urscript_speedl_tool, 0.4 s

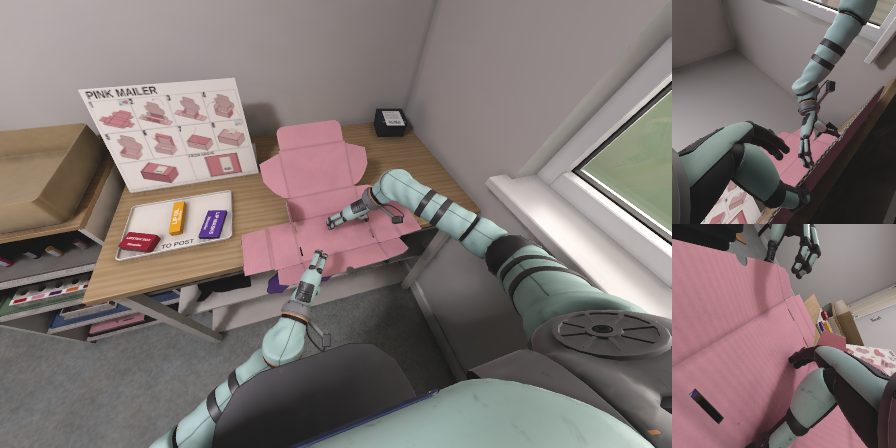R 57 561 417, -8 97 23, -96 -1 -27, 81, tips 13 -20 98, 17 98 99, 3 99 99. L -21 521 251, 21 59 78, -17 81 -56, 49, tips 13 -6 104, 18 -68 105, 3 -68 105. Base. Camera 1369, 3 80 59, 100 -3 0

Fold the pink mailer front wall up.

speedl(in_tool([-0.001, 0.001, 0.001, 0.00, -0.01, 0.00]), a=5) # right
rq_move(0) # right
set_thumb([0.000, 0.000, 0.000]) # right
set_index([0.000, 0.000, 0.000]) # right
set_middle([0.000, 0.000, 0.000]) # right
speedl(in_tool([-0.039, -0.083, 0.028, -0.69, 0.01, -0.05]), a=5) # left
rq_move(145) # left
set_thumb([0.000, -0.009, -0.001]) # left
set_index([0.000, 0.000, 0.000]) # left
set_middle([0.000, 0.000, 0.000]) # left
set_base([0.000, 0.000, 0.000])
